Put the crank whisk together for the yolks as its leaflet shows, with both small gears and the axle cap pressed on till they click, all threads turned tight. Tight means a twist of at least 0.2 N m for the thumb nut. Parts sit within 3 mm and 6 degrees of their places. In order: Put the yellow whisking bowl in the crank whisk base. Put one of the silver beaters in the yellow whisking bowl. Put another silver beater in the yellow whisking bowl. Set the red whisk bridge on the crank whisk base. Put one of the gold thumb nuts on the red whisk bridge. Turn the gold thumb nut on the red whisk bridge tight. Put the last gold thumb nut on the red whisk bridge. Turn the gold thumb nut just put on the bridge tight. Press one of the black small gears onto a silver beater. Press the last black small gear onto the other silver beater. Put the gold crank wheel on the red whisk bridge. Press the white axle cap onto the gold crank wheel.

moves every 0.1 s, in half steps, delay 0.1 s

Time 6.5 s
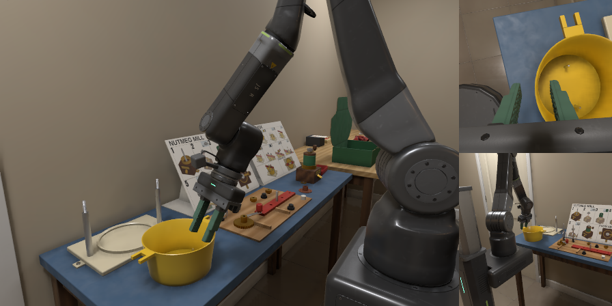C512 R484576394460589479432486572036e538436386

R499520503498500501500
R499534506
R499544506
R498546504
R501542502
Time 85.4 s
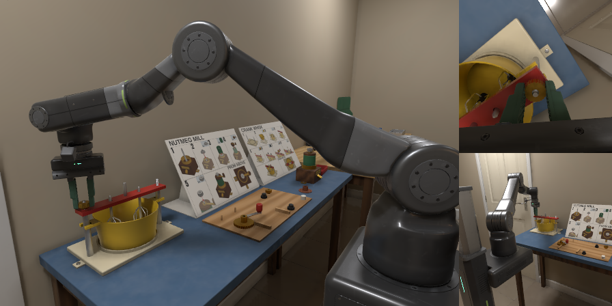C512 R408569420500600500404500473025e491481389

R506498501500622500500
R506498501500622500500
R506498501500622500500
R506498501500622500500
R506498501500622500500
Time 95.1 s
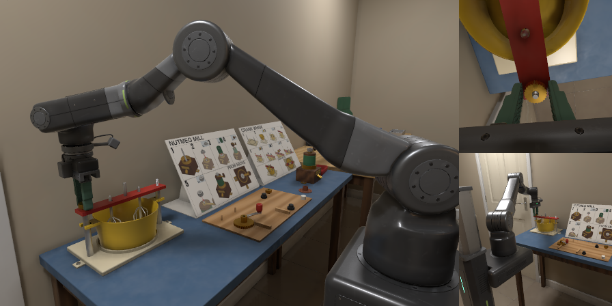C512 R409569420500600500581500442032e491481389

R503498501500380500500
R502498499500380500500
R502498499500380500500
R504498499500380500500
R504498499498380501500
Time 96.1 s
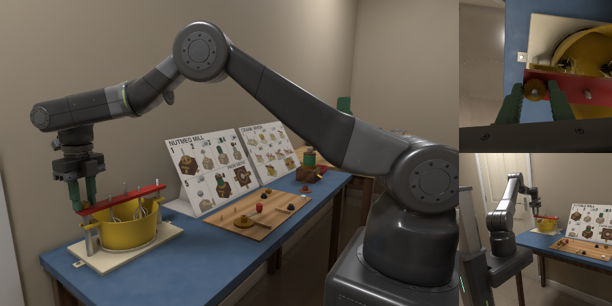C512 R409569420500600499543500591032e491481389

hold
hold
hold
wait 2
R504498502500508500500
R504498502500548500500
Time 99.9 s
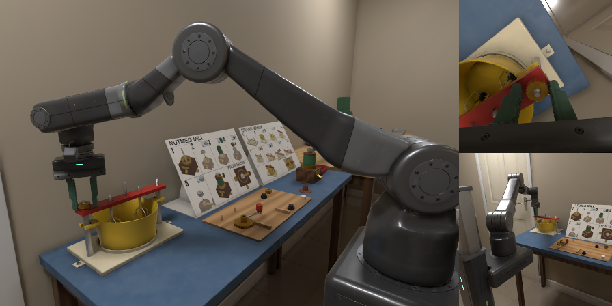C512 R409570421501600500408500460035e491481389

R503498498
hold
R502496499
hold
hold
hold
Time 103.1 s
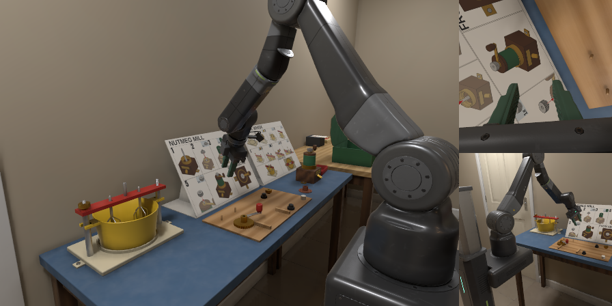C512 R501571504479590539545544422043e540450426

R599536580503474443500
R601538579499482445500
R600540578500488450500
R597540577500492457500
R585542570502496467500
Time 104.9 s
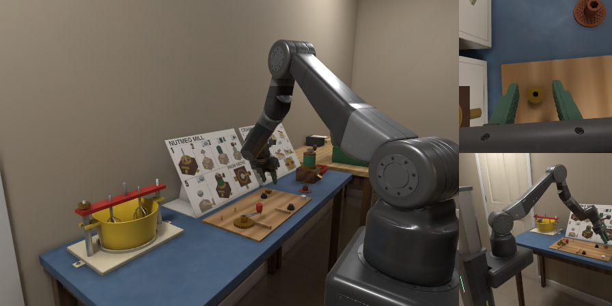C512 R545593540530587540580500440043e544476455

hold
hold
R501508497
R499520496500502500500
R498532497
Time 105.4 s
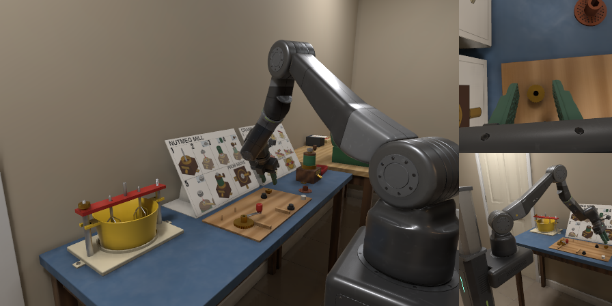C512 R544594540530587540580500440043e544477456

R498538497
R501534497
R501524497
R501510497
R501502497
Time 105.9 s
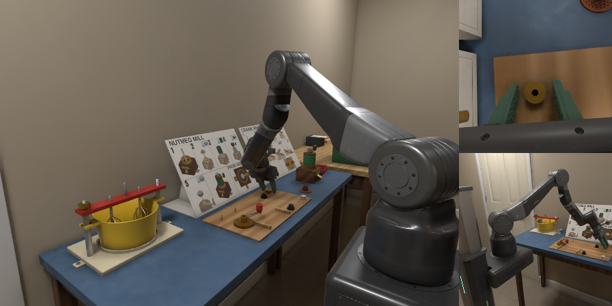C512 R544602540530587540580500440043e542482459

hold
R501498497500500500460
R499498498500500500460
R499498498500500500460
hold
hold
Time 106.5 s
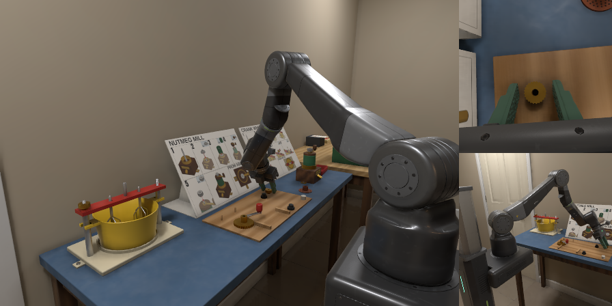C512 R544603540530587539580500440039e542483459

R501498497503500501472
hold
R501498497500500500500
hold
hold
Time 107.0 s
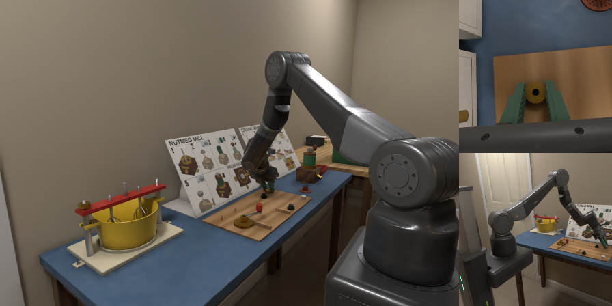C512 R544603540530587540580500440025e542483459

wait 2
R502480499
R501460497
R498428497
R493404493500496500500
R483386485500492500500
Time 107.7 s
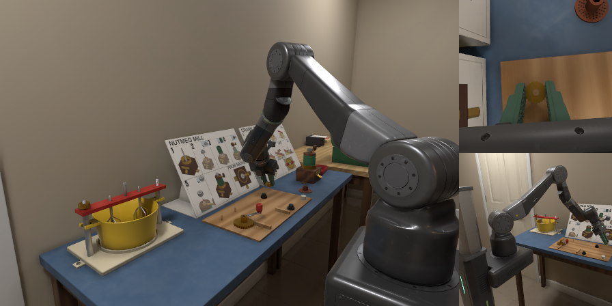C512 R544592540530587540580500440025e543478456

R469382475500488500500
R445392460500482500500
R427412445499476498500
R411436435499470498500
R402454428500466500500
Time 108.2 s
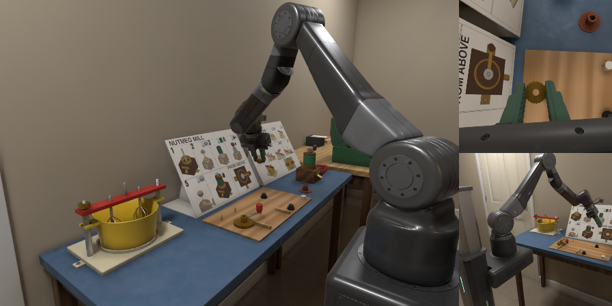C512 R530565530523586545589500454025e544459440

R396470423500462500500
R393480422500460500500
R393488422498458501500
R392492421499456503500
R392494421499456503500
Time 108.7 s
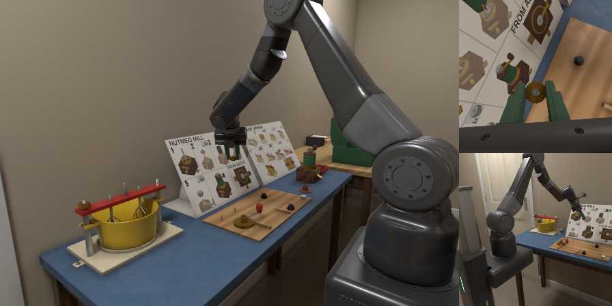C512 R502559510506587550599500489025e537450424

R392494421500458500500
R392496421500460500500
R393496420498460501500
R393494420498462501500
R393490420499466503500
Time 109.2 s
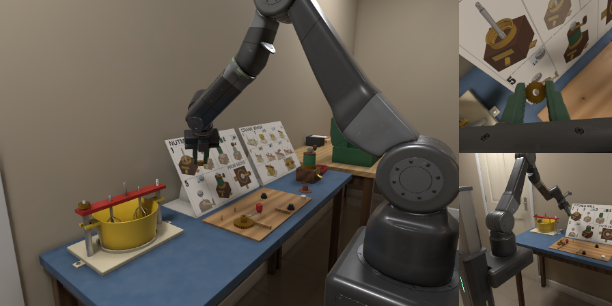C512 R472558489487587548596500527025e530448412

R396488420501468502500
R401488424500470500500
R416494436498476501500
R435506450498482501500
R463518469500490500500
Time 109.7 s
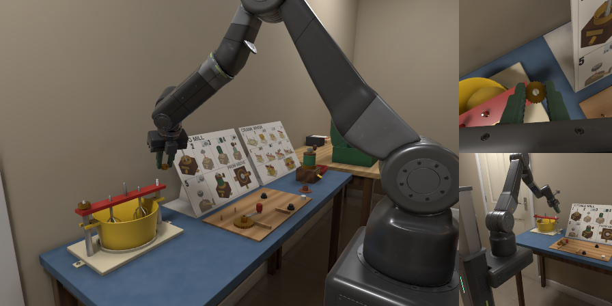C512 R447557470475587543586500551025e522450402

R484526487500496500500
R495518496
hold
hold
hold
hold
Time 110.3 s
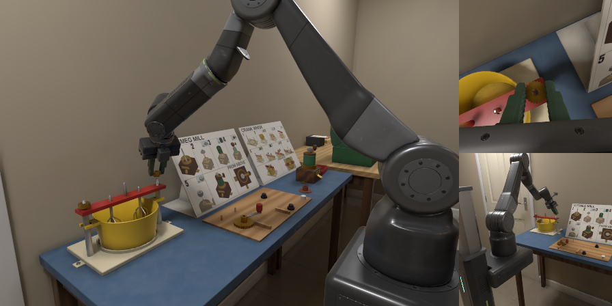C512 R442561467473587542584500554025e518453402

hold
R503500501
R504500502
hold
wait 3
R503502498
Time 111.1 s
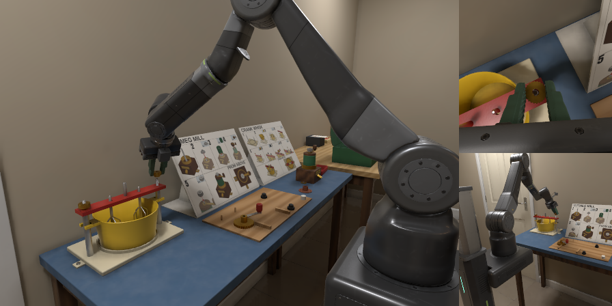C512 R443561467473587542584500554025e518453402

R503506498
R502508499
R502510499
R502510499
R502510499
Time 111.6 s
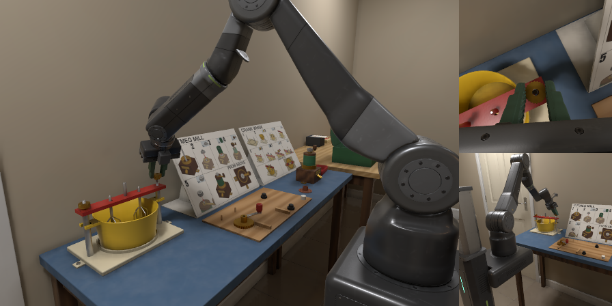C512 R443563467473587542584500554025e517454402

R503512501
R503510501
R504508499
R504508499
R503508501
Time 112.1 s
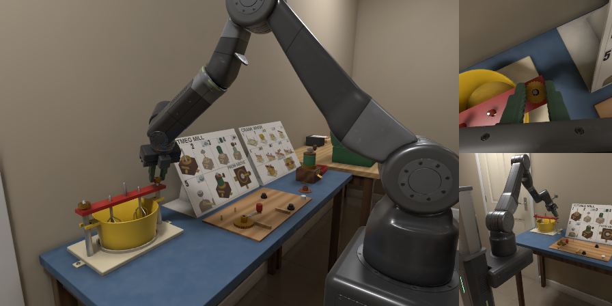C512 R443566467473587542584500554025e516455403

hold
hold
R504500499500500500510
R504500499500500500508
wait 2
R503498501
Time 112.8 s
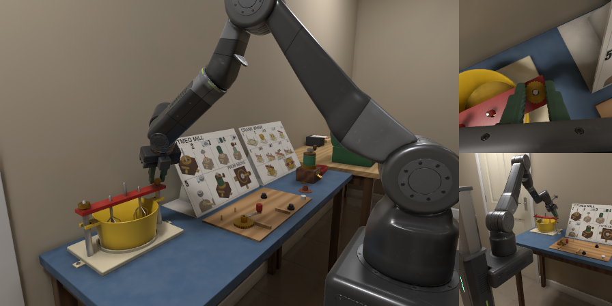C512 R443567467473587542584500554032e515456403

hold
R503498501496500498500
R504500502481506489500
R504502499468510481500
R501502494460510476500
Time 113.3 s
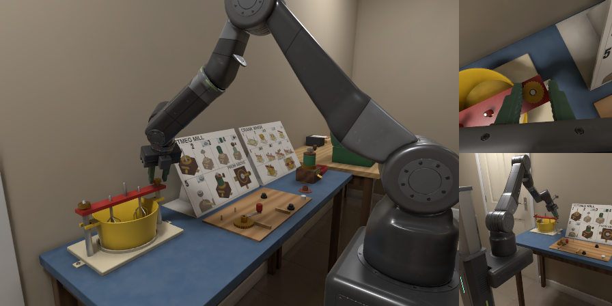C512 R443567468477590538585500552033e515457404

R503500493458510477500
R504500495457510478500
R504500495461510481468
R505500497478506488500
hold
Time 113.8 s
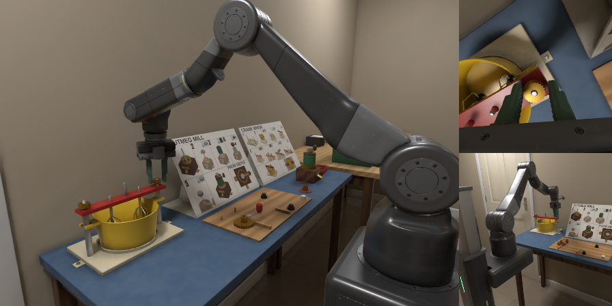C512 R443568466498600503590500544033e509467412

R503496498
hold
hold
R503498501500514500500
R504498502500560500500
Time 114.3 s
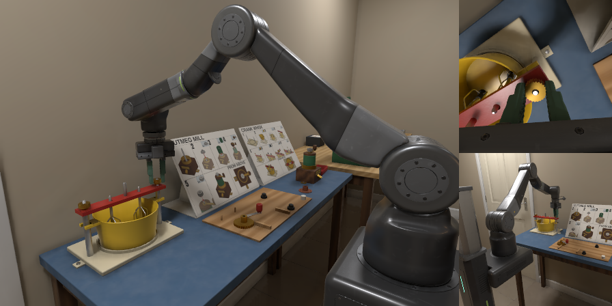C512 R443568466499600500591500542025e508468413

R504498502500602500500
R504498502500618500500
R504498502500622500500
R506498501500622500500
R506498501500622500500
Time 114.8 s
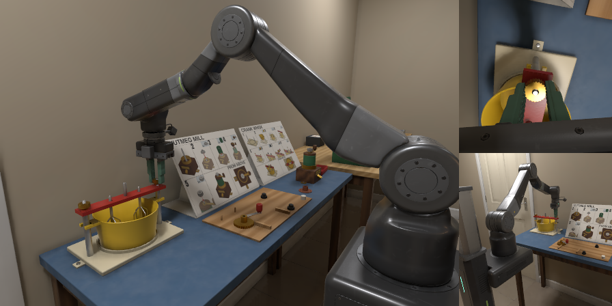C512 R443568466500600500587500451025e508468413

R506498501500622500500
R506498501500622500500
R506498501500622500500
R506498501500624500500
R506498501500624500500
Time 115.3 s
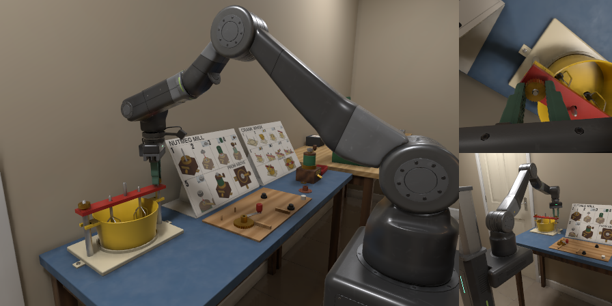C512 R443568466500600500495500400025e508468413

R507498500500622500500
R507498500500622500500
R507498500499622498500
R506498498499622498500
R506498498500622500500
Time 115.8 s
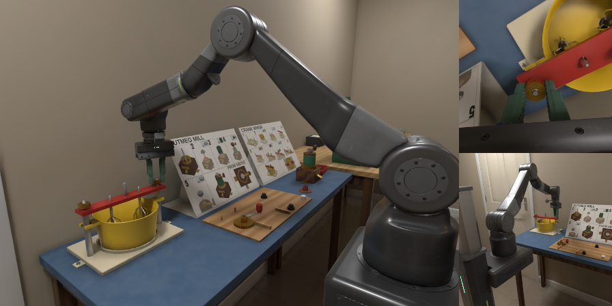C512 R443568466500600500408500461025e508468413

R504498499500622500500
R504498499500622500500
R504498499500624500500
R504498499500624500500
R504498499500622500500
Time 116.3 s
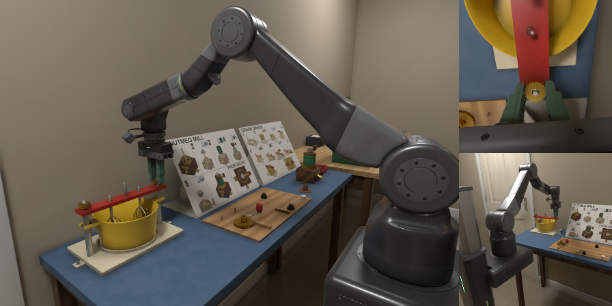C512 R443568466500600500426500567025e508468413

R504498499500622500500
R504498499500622500500
R504498499500608500510
R503498501500564500508
hold
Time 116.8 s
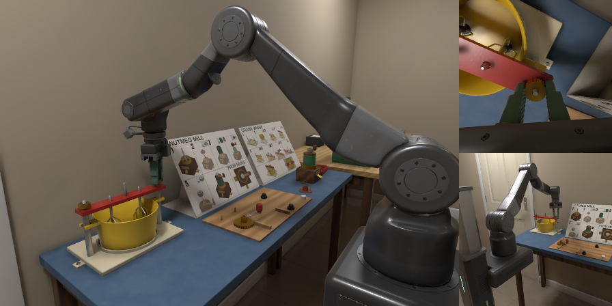C512 R443568466500600500518500598025e508468413

hold
hold
hold
hold
hold
R503500498500450500500
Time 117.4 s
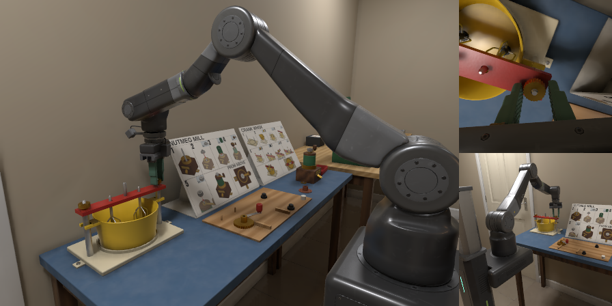C512 R443568466500600500522500598033e508468413

R503498498500400500500
R502498499500380500500
R502498499500380500500
R502500499500380500500
R503498501500380500500
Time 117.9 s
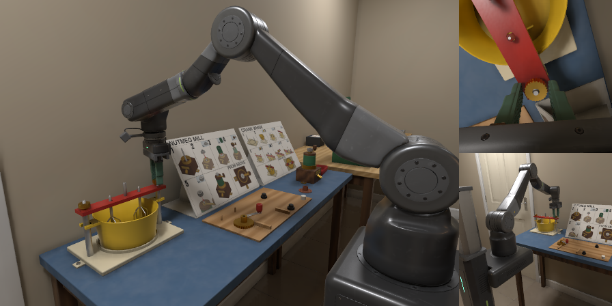C512 R444569466500600500436500577033e508468413

R503498501500378500500
R503498501500378500500
R502498499500378500500
R502498499500380500500
R502498499500380500500
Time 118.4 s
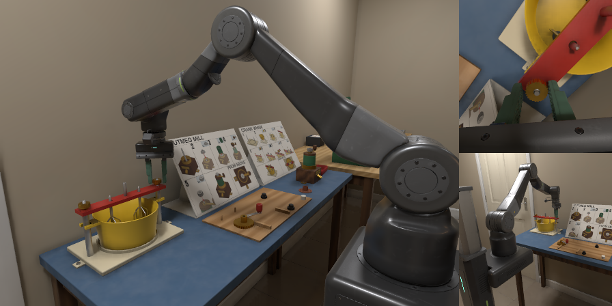C512 R444568466500600500403500476033e508468413

R502498499500380500500
R502498499500378500500
R502498499500378500500
R503498501500380500500
R503498501500380500500
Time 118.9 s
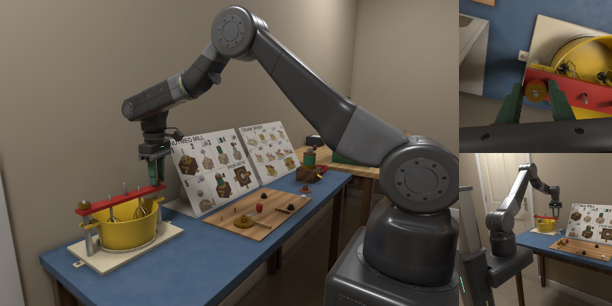C512 R443568466500600500480500402033e508468413

R502498499500378500500
R502498499500378500500
R502500499500380500500
R502500499500380500500
R502498499501378502500
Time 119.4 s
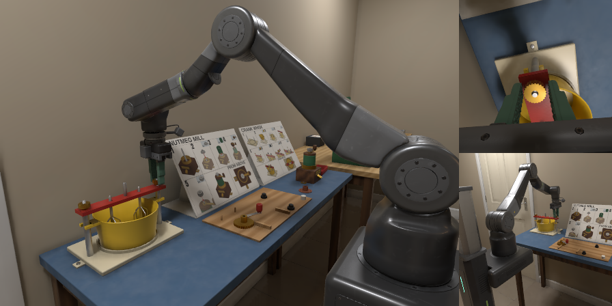C512 R444569466500600500579500439033e508468413

R502498499501378502500
R503498501500380500500
R503498501500388500468
R502498499500428500500
R502498499
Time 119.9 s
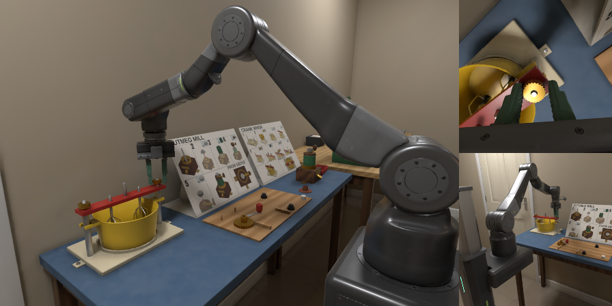C512 R444569466500600500592500539033e508468413

R502498499500496500500
hold
hold
R503498501500508500500
R503498501500550500500
R504498502500596500500
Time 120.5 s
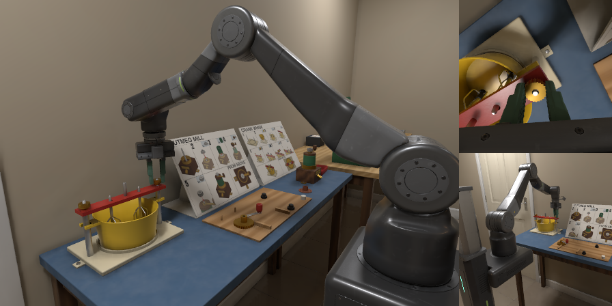C512 R443568466500600500591500542025e508468413

R504498502500618500500
R504498502500622500500
R506498501502622499500
R506498501502622499500
R506498501500622500500
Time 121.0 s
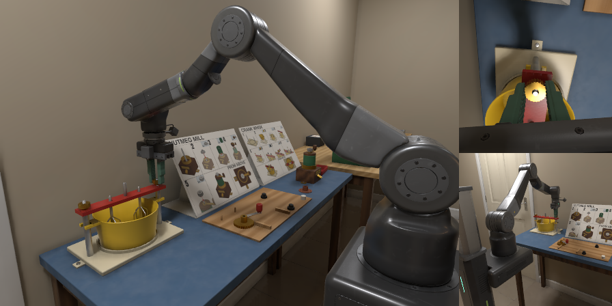C512 R443569466500600500584500446025e508468413

R506498501500622500500
R506498501500622500500
R506498501500622500500
R506498501500624500500
R506498501499624498500
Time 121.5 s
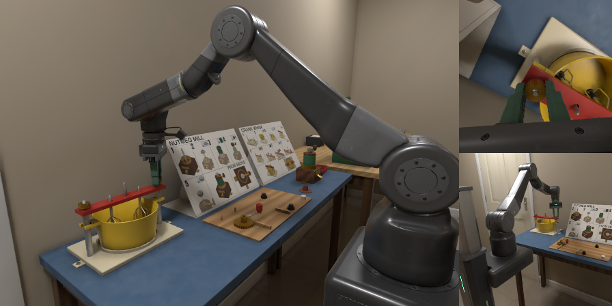C512 R443569466500600500488500401025e508468413

R506498501499622498500
R506498501500622500500
R506498501500622500500
R504498499500622500500
R504498499500622500500
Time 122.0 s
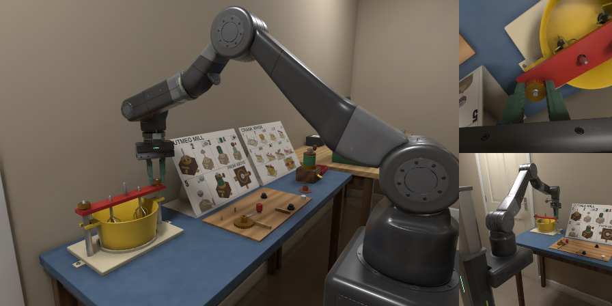C512 R443569466500600500405500468025e508469413

R504498499500624500500
R504498499500624500500
R504498499500622500500
R504498499500622500500
R504498499500622500500
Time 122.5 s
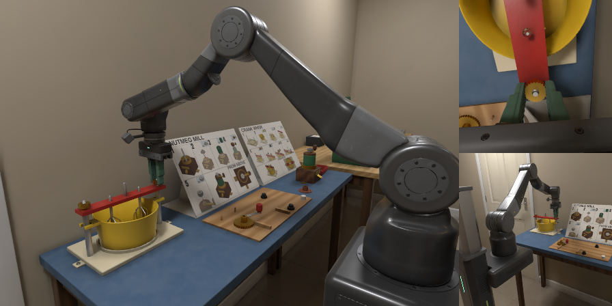C512 R443569466500600500430500571025e508469413

R504498499500622500500
R504498499500614500510
R504498499500574500508
hold
hold
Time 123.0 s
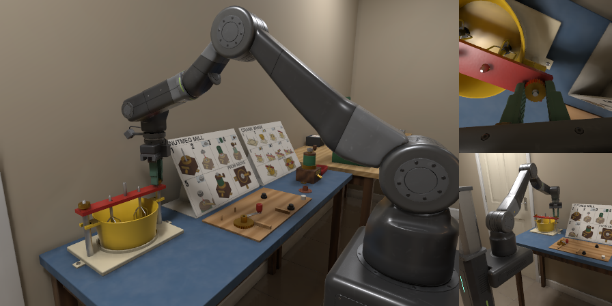C512 R443569466500600500520500598025e508468413

hold
hold
hold
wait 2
R503500501500452500500
R503500501500402500500
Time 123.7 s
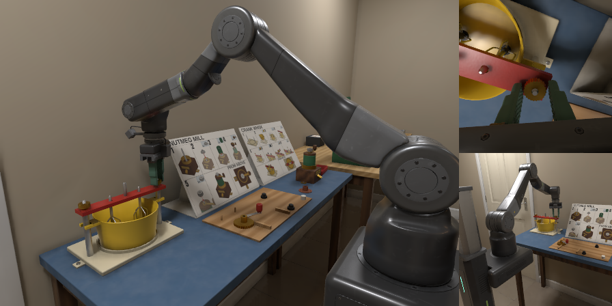C512 R444569466500600500522500598033e508468413

R502498499500380500500
R502498499500378500500
R502498499500378500500
R502498499500380500500
R502498499500380500500
